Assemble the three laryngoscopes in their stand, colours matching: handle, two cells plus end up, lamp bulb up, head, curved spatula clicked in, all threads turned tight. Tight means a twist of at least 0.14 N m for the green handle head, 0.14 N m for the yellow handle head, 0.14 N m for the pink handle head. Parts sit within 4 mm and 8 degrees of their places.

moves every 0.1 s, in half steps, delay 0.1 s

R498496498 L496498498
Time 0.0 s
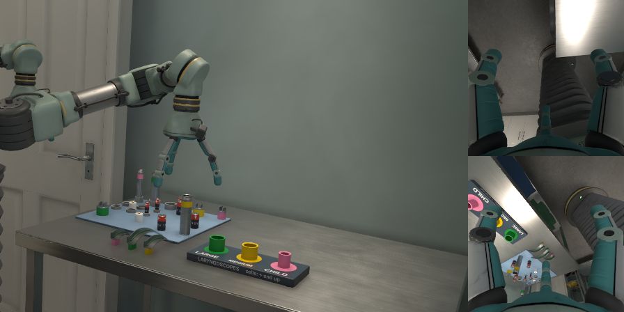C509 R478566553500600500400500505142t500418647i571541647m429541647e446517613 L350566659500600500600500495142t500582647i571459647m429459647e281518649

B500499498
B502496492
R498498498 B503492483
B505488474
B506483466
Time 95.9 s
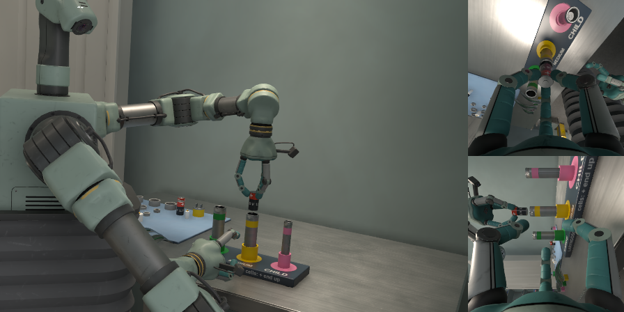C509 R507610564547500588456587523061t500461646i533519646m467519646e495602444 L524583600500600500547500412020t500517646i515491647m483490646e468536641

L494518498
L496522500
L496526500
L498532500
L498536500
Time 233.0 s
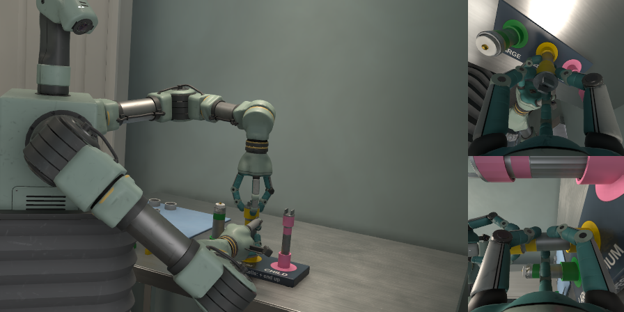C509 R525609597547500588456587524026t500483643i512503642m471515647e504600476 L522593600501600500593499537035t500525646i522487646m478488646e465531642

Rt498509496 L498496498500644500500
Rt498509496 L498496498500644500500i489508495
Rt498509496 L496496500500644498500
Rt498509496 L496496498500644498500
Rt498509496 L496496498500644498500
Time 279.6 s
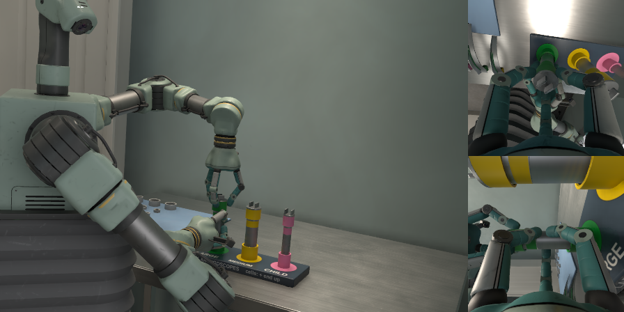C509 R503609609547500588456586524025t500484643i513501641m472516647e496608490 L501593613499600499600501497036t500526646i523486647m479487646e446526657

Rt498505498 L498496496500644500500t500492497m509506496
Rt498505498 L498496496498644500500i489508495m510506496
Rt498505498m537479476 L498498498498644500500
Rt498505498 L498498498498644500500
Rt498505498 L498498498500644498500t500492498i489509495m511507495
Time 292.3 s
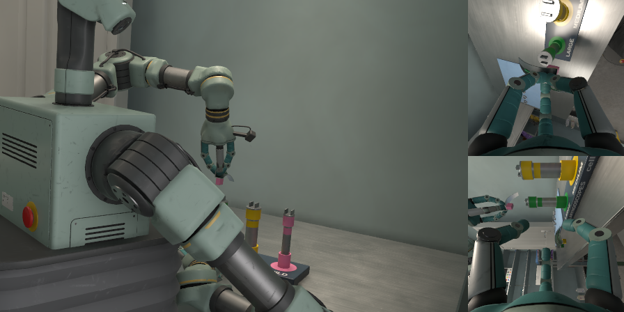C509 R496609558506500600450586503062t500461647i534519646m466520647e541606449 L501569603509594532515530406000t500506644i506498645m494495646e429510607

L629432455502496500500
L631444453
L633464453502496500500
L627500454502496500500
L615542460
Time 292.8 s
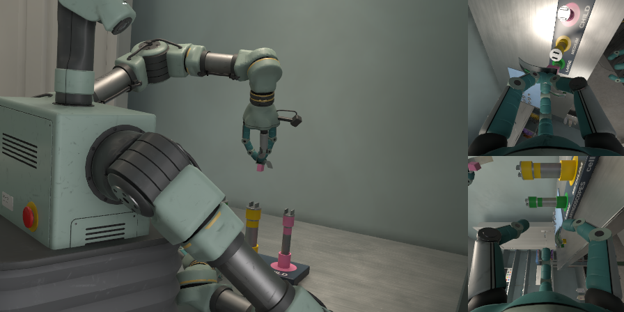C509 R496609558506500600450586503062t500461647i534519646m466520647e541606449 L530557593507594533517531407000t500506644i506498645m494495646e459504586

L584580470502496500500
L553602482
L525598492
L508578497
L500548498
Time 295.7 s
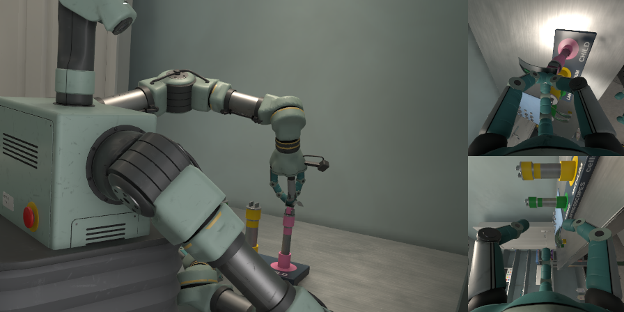C509 R497609558506500600450586503062t500461647i534519646m466520647e541606449 L545583589515592537512535407000t500506644i506499645m494495646e468520585

L496498500
hold
hold
hold
L498498498
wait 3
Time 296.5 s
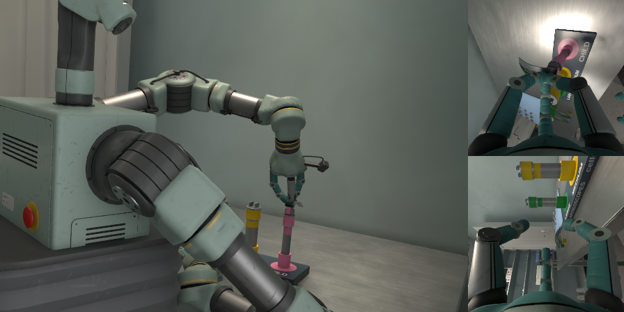C509 R497609558506500600450586503062t500461647i534519646m466520647e541606449 L545583589515592537512535407000t500506644i506499645m494495646e468520585

L498502500
L498506500
L498512502e506520502
L498516502e506522502
L498522502e508526503
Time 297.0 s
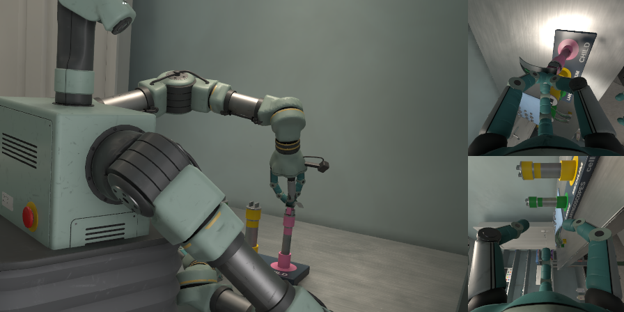C509 R496609558506500600450586503062t500461647i534519646m466520647e541606449 L545583589515592537512535407000t500506644i506498645m494495646e468521585

L498526502
L498530502
L498534502
L498534502
hold
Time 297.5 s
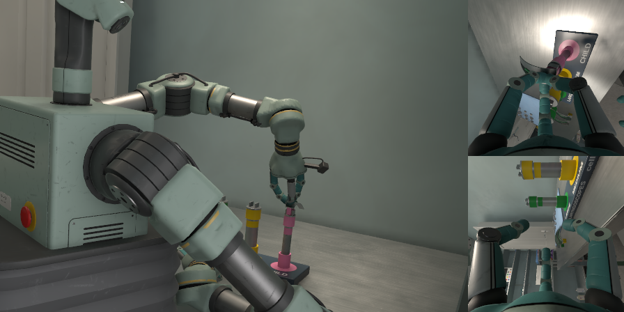C509 R496609558506500600450587503062t500461647i534519646m466520647e541606449 L545584589516591538513536408000t500505643i506498645m495494646e468522586

hold
L496518500
L496504498
L496496496
L496488496
L494484496m538525456
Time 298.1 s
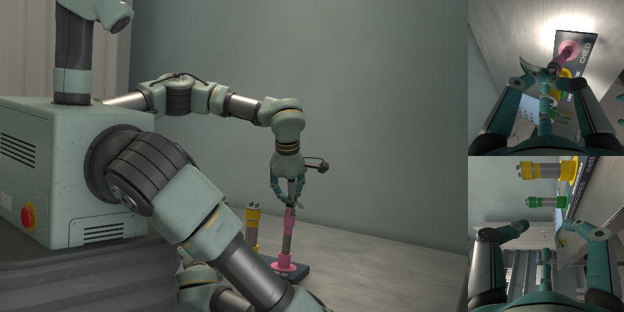C509 R497609558506500600450586503062t500461647i534519646m466520647e541606449 L545583589515592537512535407000t500505644i506498645m495494646e468522586

L494478496
L494478498
hold
hold
hold
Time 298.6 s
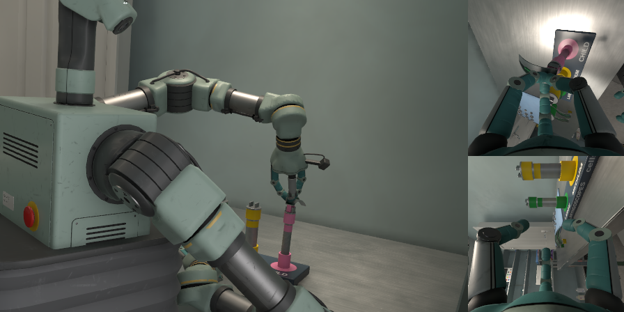C509 R497609558506500600450586503062t500461647i534519646m466520647e541606449 L545581589515592537512535407000t500505644i506499645m495494646e468520585

hold
hold
L494502502498492498500
L490508503496484496500
L490510503496482496500
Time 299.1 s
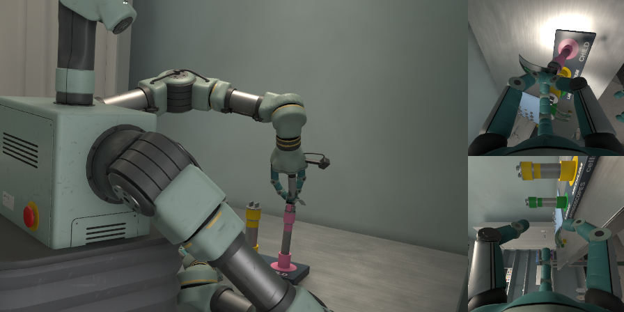C509 R497609558506500600450586503062t500461647i534519646m466520647e541606449 L545581589515592536514535407000t500505644i506499645m495494646e468520586

Lt500477483i469516471m532520469
Lt500492495i488506492m512508492
L496496500t500501500i501500500m499500500
Lt500502500i502499500m498499500
Lt500502500i502498500m498499500
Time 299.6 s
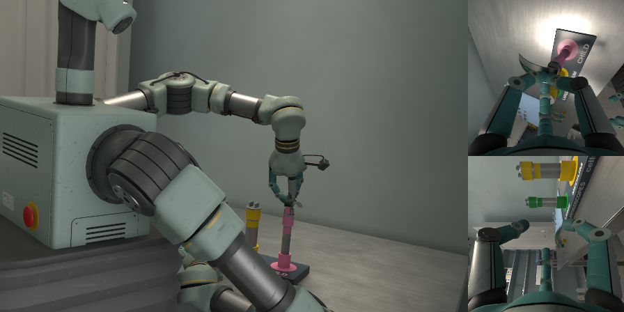C509 R497609558506500600450586503062t500461647i534519646m466520647e541606449 L544583589514592536521533408001t500508645i508498646m493493647e468521586

Lt500503499i503498499m498499499
Lt500506500i506495500m492497499
Lt500507501i507494501
Lt500506502i505495502m494498501
hold
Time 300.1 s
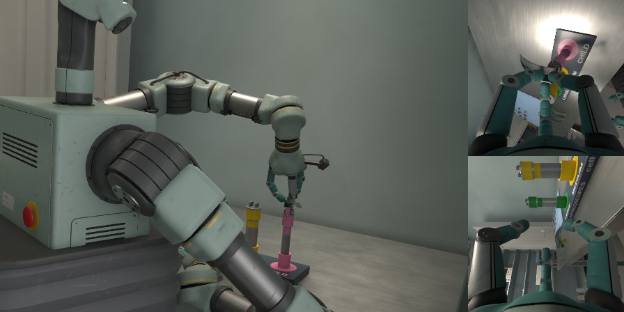C509 R497609558506500600450586503062t500461647i534519646m466520647e541606449 L544582589514592536521533408014t500514645i513494645m487491646e468521586

Lt500502501m499501501
L496494500i500499500m500501500
L496470500t500502501
L492440501t500502501i501499500
L465420508t500501500
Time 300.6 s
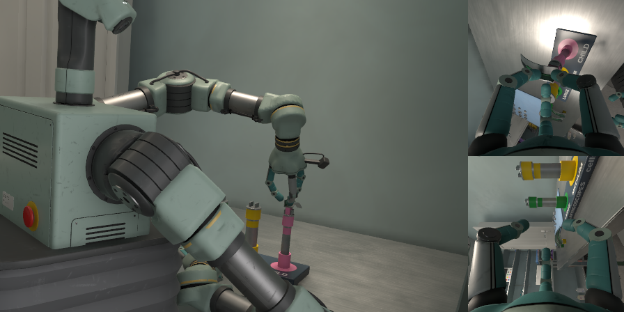C509 R497609558506500600450586503062t500461647i534519646m466520647e541606449 L544581589514592536521533408020t500518647i516491647m484491647e468520586

L431420515498502500500
L394450527496504502500
L369484535496504502500
L357516538496506502500e384506590
L353532540496506502500
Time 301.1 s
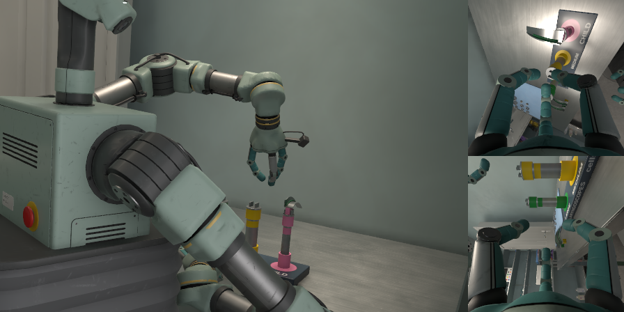C509 R497609558506500600450586503062t500461647i534519646m466520647e541606449 L528571593514593535519532407022t500519647i517490647m484491647e455511593

L353538538496506502500
L353538536496504504500
L353538536496504504500
L353538536496504504500
L353540536496504504500
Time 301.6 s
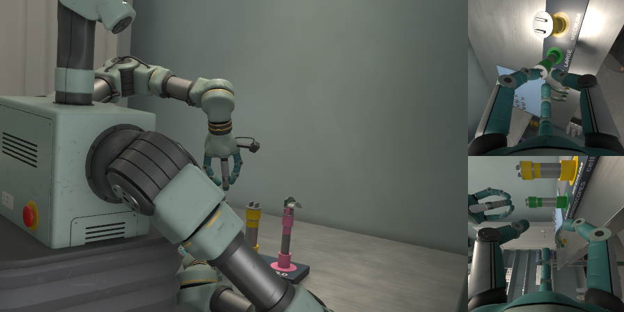C509 R497609558506500600450586503062t500461647i534519646m466520647e541606449 L500578601514594532515530406022t500519647i517490647m484491647e430515609

L353540536496506504500
L355544536496506504500
L357548534496506502500
L363560533496504502500
L374576530496504504500
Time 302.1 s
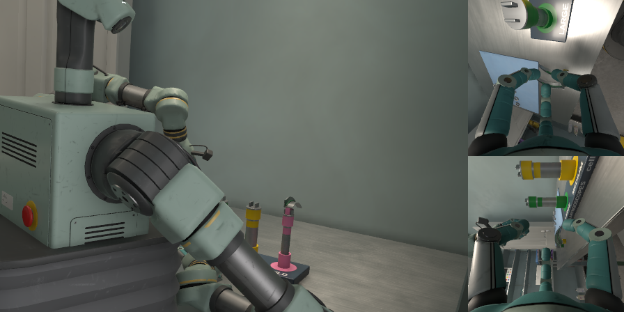C509 R496609558506500600450586503062t500461647i534519646m466520647e541606449 L472587608514595529511527404022t500519647i517490647m484491647e401522615

L396596523496504504500
L421608517496506504500
L449606509
L472590504
L488558499
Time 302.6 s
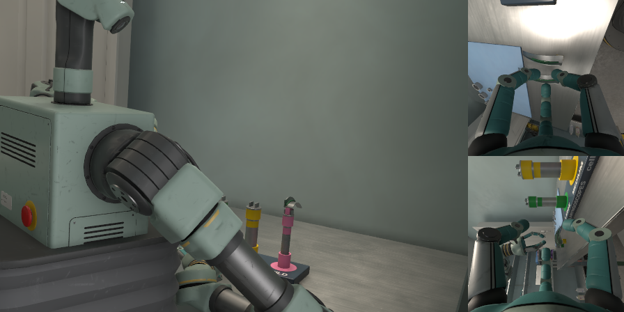C509 R496609558506500600450587503062t500461647i534519646m466520647e541606449 L454606613513596525507525403022t500519647i517490647m484491647e381534615

L494530498
hold
hold
hold
hold
hold
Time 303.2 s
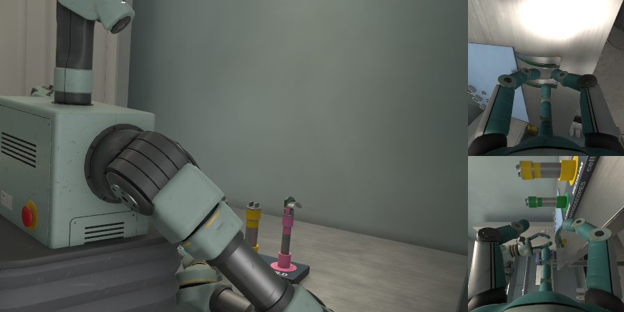C509 R496609558506500600450587503062t500461647i534519646m466520647e541606449 L453612613513596525507525403022t500519647i517490647m484491647e380538615

hold
L502496496
L504496496
hold
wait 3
L498510496
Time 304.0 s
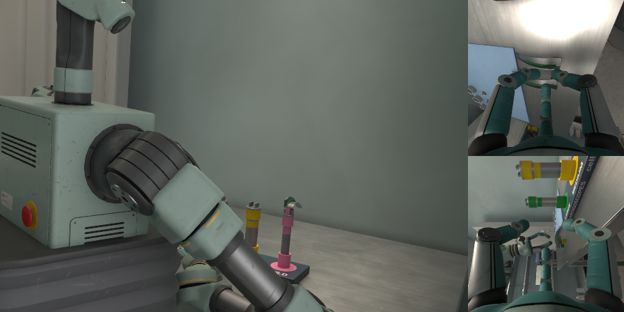C509 R496609558506500600450586503062t500461647i534519646m466520647e541606449 L454612613513596525507525403022t500519647i517490647m484491647e381538615

L498526494502500500500
L498540494
L498544494504502498500
L498542494
L498536496
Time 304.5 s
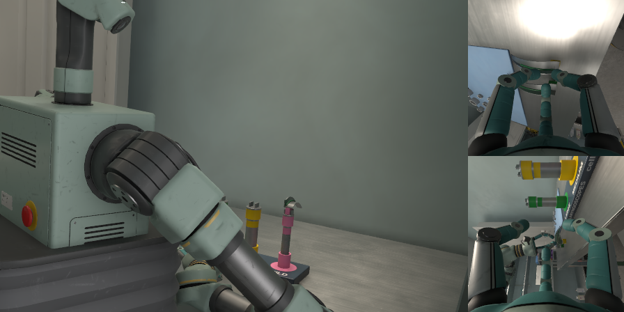C509 R496609558506500600450586503062t500461647i534519646m466520647e541606449 L454618612513595527507526404022t500519647i517490647m484491647e382540616

L500528496
L500522498t500496500i496502500m504503500
L500514496t500495500i495503500m505503500
L500508496t500495500i495503500m505503500
L498504496t500495500i495503500m505503500
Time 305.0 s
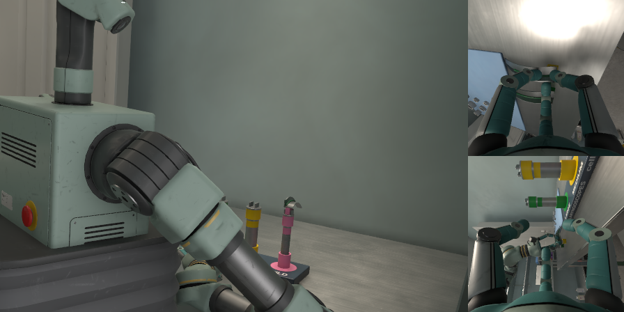C509 R496609558506500600450586503062t500461647i534519646m466520647e541606449 L454624612514595527507526404014t500515647i513492647m487493647e383543616

L498500498t500495500i495503500m505503500
Lt500495500i495503499m506503499
Lt500495500i494503499m504502499
Lt500500499m501501499
Lt500487492i483509489m519511487
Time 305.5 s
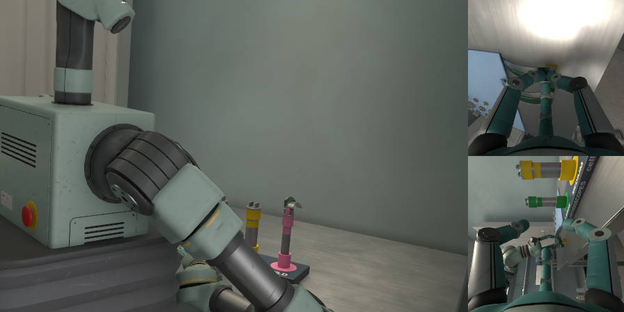C509 R496609558506500600450587503062t500461647i534519646m466520647e541606449 L454624612514595527507526404003t500509647i508496647m491495648e383544616

L500494498t500475482i469517472m534520469
L500476496t500467473i462520457m542524453
L504450496t500469475i463520458m540523455
L517416493m540523456
L533392490502502502500
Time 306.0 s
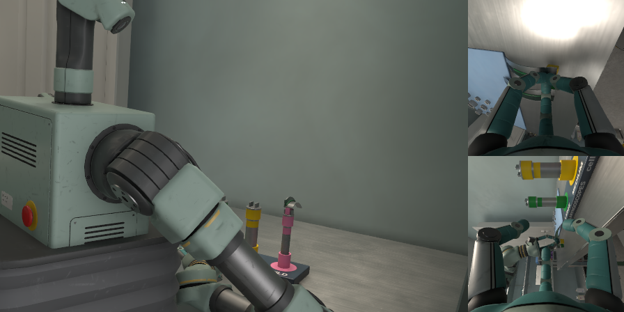C509 R496609558506500600450587503062t500461647i534519646m466520647e541606449 L454621612514595527507526404000t500506644i505498645m493496646e382543616

L557378486
L577376483502504504500
L594378480
L604384479502504504500e607420495
L608386477
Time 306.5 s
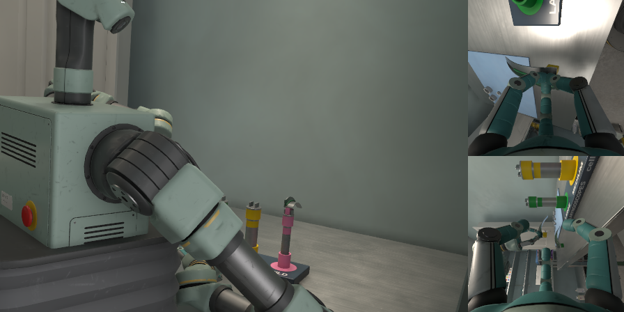C509 R496609558506500600450586503062t500461647i534519646m466520647e541606449 L467598610513595527505527404000t500506644i505498645m493496646e392531617

L608388475504502502500
L608388475504502502500
L610390475504502502500
L610390475504504502500
L612392476
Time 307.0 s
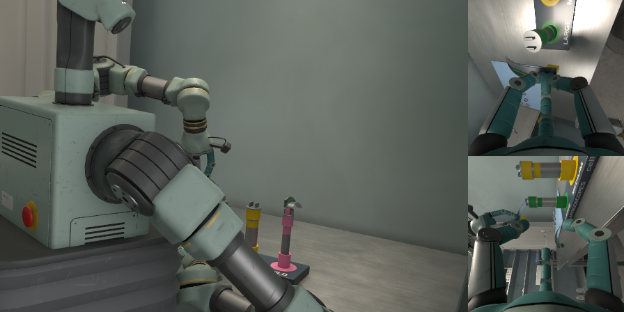C509 R496609558506500600450586503062t500461647i534519646m466520647e541606449 L488577607511595529502529404000t500506644i505498645m493496646e413516613

L616396476
L620410474502504502500
L624446474
L620490474504504502500
L594544480
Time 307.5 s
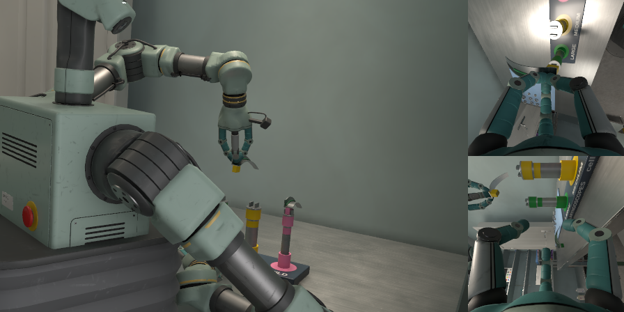C509 R496609558506500600450586503062t500461647i534519646m466520647e541606449 L511561602510595530500530405000t500506644i505498645m493496646e434504602

L563582486504502500500
L530592494
L510580497
L500550498
hold
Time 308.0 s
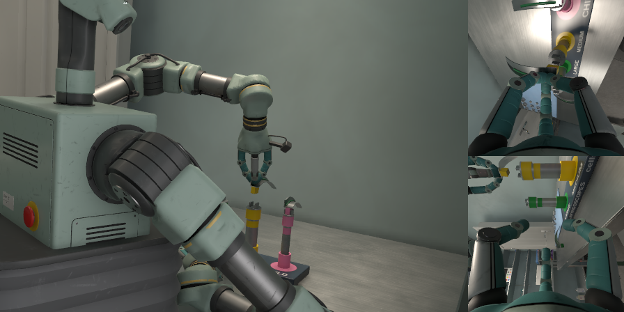C509 R497609558506500600450586503062t500461647i534519646m466520647e541606449 L522575601510594531499532405000t500506644i505498645m493496646e448512599

hold
L498500498
hold
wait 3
L496496500
L494496500
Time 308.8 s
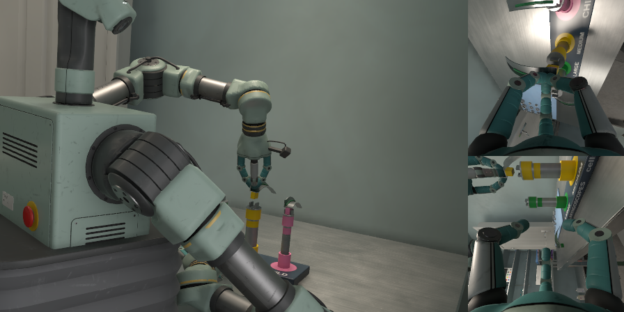C509 R497609558506500600450586503062t500461647i534519646m466520647e541606449 L522577601510594531499532405000t500506644i505498645m493496646e448514599

hold
hold
hold
hold
L498506498505502492500
L498512498509504487500
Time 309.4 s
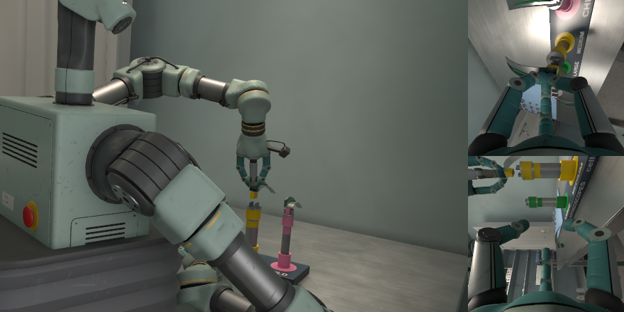C509 R497609558506500600450586503062t500461647i534519646m466520647e541606449 L522577601510594531499532405000t500506644i505498645m493496646e448514600

L496520498509504487500
L496520498
L496522498
L498520498
L498516498
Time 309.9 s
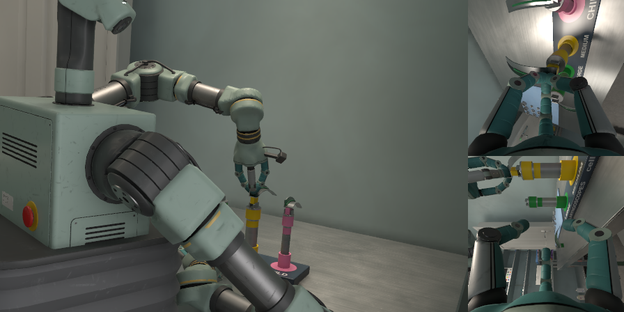C509 R496609558506500600450586503062t500461647i534519646m466520647e541606449 L522582601517592535499536407000t500506644i505498645m493496646e446517602

hold
hold
hold
hold
L498502500
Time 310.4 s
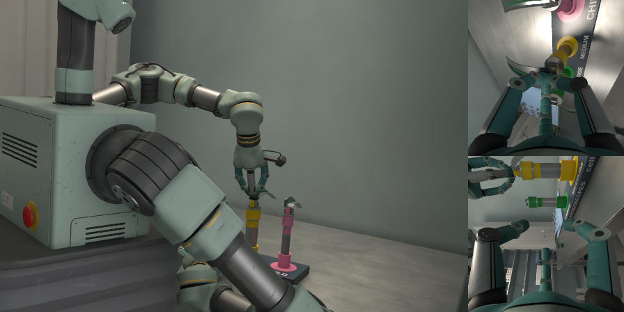C509 R496609558506500600450586503062t500461647i534519646m466520647e541606449 L522583601517592535499536407000t500506644i505498645m493496646e446517602

L498506500
L498512500
L498516500
L500522502
L500526502
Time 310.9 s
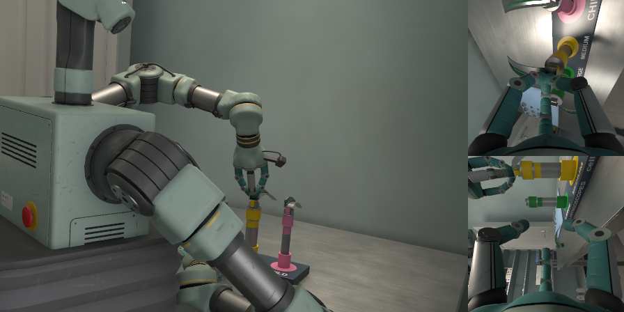C509 R496609558506500600450586503062t500461647i534519646m466520647e541606449 L522583601517592535499536407000t500505644i505498645m493495646e446518602

L500530502
L498532502
L498534502t500471477
Lm539524456
hold
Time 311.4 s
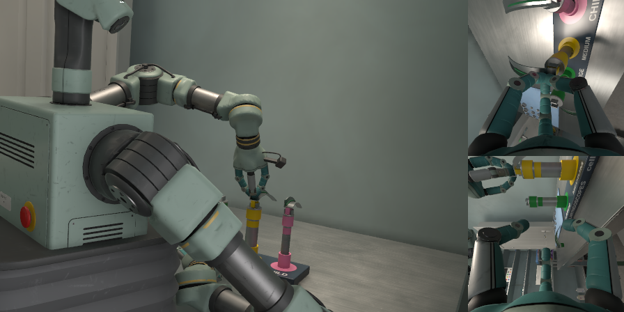C509 R496609558506500600450587503062t500461647i534519646m466520647e541606449 L523584601518591536500537407000t500505643i505497645m493494646e446519602

hold
L496518500i463521459
L494504498
L494496496
L494490496
L494484496
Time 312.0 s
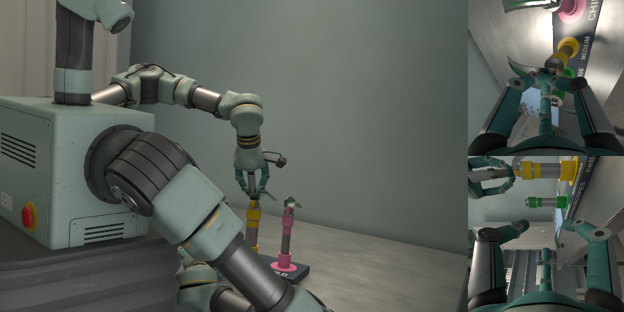C509 R497609558506500600450586503062t500461647i534519646m466520647e541606449 L523583601517592535499536407000t500505643i506497645m493495646e447518602

L494478496
hold
hold
hold
L498492498
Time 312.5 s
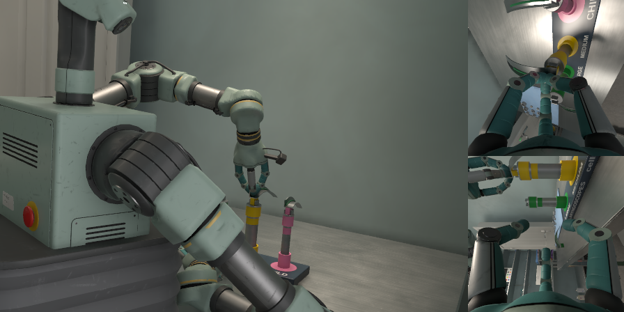C509 R496609558506500600450586503062t500461647i534519646m466520647e541606449 L522581601517592535499536407000t500505644i506498645m493495646e446516602

hold
hold
hold
hold
hold
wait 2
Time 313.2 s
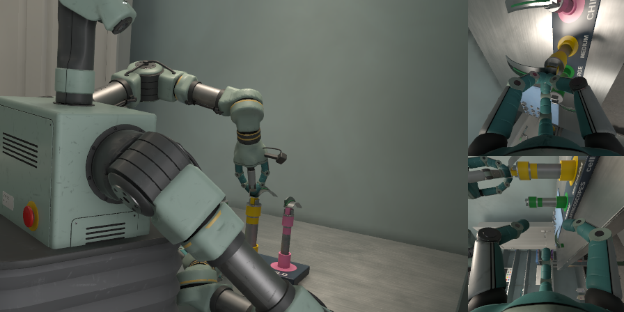C509 R497609558506500600450586503062t500461647i534519646m466520647e541606449 L522581601517592535499536407000t500505644i506498645m493495646e446516602

hold
hold
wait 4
L496502500500490498500e506516502
L494508500498482494500
L494510500498480494500m540523456
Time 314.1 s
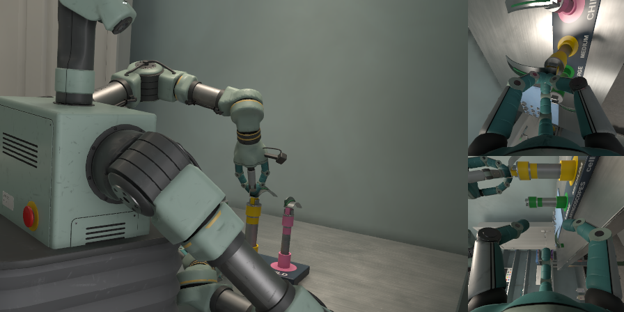C509 R497609558506500600450586503062t500461647i534519646m466520647e541606449 L522581601516592535500536407000t500505644i506498645m493495646e446516602

L496506500t500477484i469517471m533519470
L496500500500492498500t500492495i488507492m513508492
L498496498t500501500i500499500m499500500
L498494498t500502500i502499500m498499500
Lt500502499i502498499m498499499
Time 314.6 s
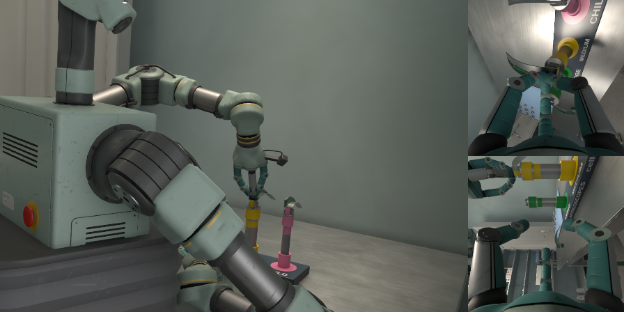C509 R497609558506500600450586503062t500461647i534519646m466520647e541606449 L522583601516592536509535407000t500507645i507498646m492495647e446519602

Lt500503499i503498499m498499499
Lt500507501i507495500m493496499
Lt500507502i508494501m493497500
Lt500506502i506495501m495498500
Lt500504501
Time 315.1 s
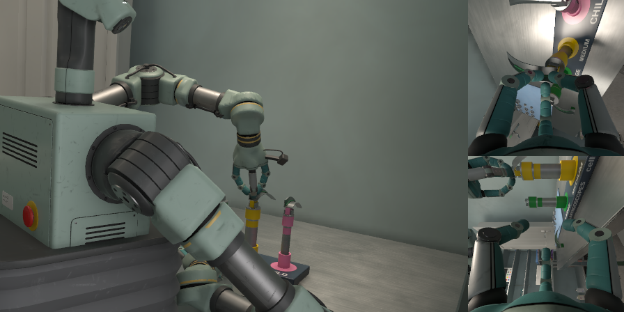C509 R497609558506500600450586503062t500461647i534519646m466520647e541606449 L522582601515592536509535407015t500514645i514493646m486491646e447518602

Lt500498501i498501501m502502500
Lt500496501i497502501m504502501
L496500498i496502500m504502500
Lt500495500i495503500m505503500
Lt500495500i495503500m505503500
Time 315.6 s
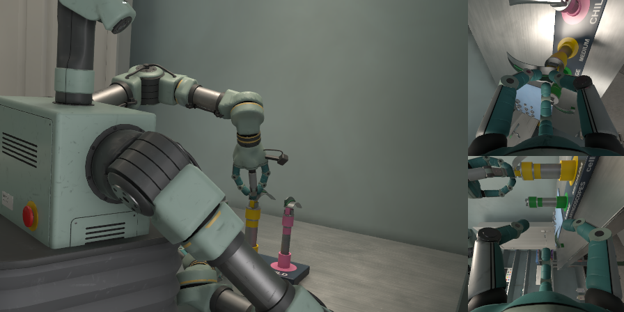C509 R497609558506500600450586503062t500461647i534519646m466520647e541606449 L522582601515592536509535407013t500513647i514492647m487492647e447518602

Lt500495500i495503500m505503500
Lt500495500i495503500m505503500
Lt500495499i494503499m501501499
Lt500499499i497501498m503502498
Lt500487492i483509488m518511487
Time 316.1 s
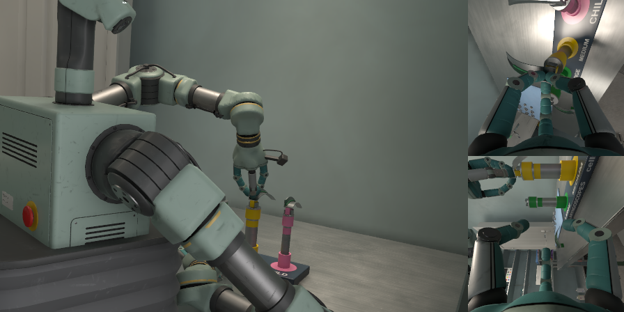C509 R497609558506500600450586503062t500461647i534519646m466520647e541606449 L522583601515592536509535407002t500507647i508496648m490494648e446519602

Lt500475482i469517472m533520471
L498494498502496498500t500466472i461522456m541524455
L496490494504490498500i462521458m539523457
L497490492504488498500t500468473
Lt500472478i466518466m535521465
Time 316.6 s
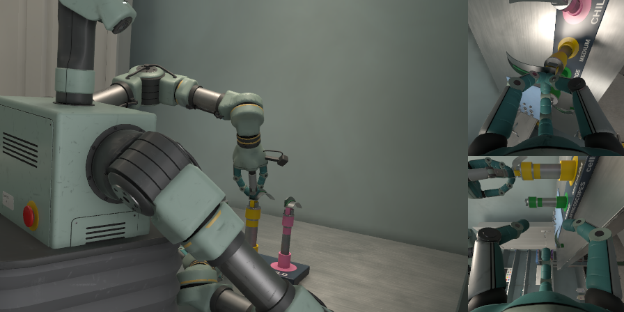C509 R497609558506500600450586503062t500461647i534519646m466520647e541606449 L522583601515591538513536408000t500505645i506498645m493495646e447518602

Lt500487493i483509489m517510489
L498492498t500501500i501500500m499500500
L498492498t500502500i502499500m499499500
Lt500503499i502499499m498499499
Lt500503499i502498499m498499499
